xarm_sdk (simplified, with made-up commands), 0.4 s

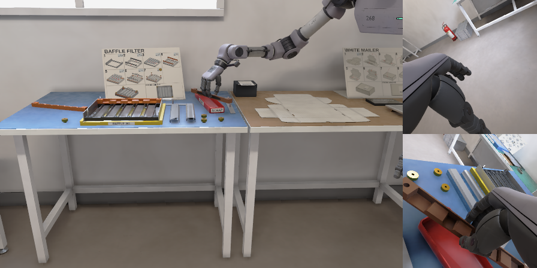R 501 -551 855, 0 -1 -100, 100 7 0, 18, tips 15 29 124, 22 62 125, 5 62 125, -12 62 122, -30 57 110. L 594 425 885, 0 0 -100, -100 0 0, 96, tips 15 12 123, 26 -105 124, 5 -106 125, -16 -106 122, -40 -102 103. Base. Camera 1395 740 1225, -51 -79 -34, -84 54 1
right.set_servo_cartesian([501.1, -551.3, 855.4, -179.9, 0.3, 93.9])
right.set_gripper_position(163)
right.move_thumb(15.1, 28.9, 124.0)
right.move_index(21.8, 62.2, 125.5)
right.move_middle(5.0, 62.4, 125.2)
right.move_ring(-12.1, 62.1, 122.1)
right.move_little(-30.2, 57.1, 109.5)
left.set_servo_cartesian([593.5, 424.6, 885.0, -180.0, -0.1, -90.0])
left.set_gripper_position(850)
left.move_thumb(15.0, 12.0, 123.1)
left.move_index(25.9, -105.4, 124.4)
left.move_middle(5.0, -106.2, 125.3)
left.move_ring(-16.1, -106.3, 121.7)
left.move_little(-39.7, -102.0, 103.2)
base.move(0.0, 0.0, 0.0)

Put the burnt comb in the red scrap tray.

right.set_servo_cartesian([470.1, -602.8, 846.9, -179.9, 0.1, 77.8])
right.set_gripper_position(35)
right.move_thumb(18.0, 54.5, 115.0)
right.move_index(20.8, 48.1, 120.5)
right.move_middle(5.0, 55.7, 122.4)
right.move_ring(-12.1, 57.9, 121.0)
right.move_little(-30.6, 57.1, 109.5)
left.set_servo_cartesian([593.8, 424.5, 885.1, -180.0, 0.0, -90.0])
base.move(0.1, 0.0, 0.0)
